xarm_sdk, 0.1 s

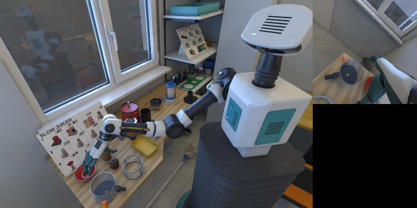R 647 -85 177, 0 0 -100, 70 72 0, 96, tips 15 -37 107, 22 130 107, 4 130 108, -13 131 104, -31 125 83. Base. Camera 397 450 884, -6 -82 -57, -99 11 -5
arm.set_servo_cartesian([647.3, -85.5, 177.1, 179.9, 0.1, 135.9])
arm.set_gripper_position(850)
arm.move_thumb(14.8, -36.6, 106.6)
arm.move_index(21.5, 129.6, 107.4)
arm.move_middle(4.1, 130.3, 108.1)
arm.move_ring(-12.5, 130.7, 104.4)
arm.move_little(-30.7, 124.9, 83.5)
base.move(0.0, 0.0, 0.0)

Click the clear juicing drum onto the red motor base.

arm.set_servo_cartesian([647.4, -85.8, 177.1, 179.7, 0.0, 135.9])
arm.move_thumb(14.1, -36.3, 106.0)
arm.move_middle(4.1, 130.3, 107.6)
arm.move_ring(-13.0, 130.6, 104.5)
arm.move_little(-30.6, 125.0, 83.4)
base.move(-0.4, 11.2, 3.0)
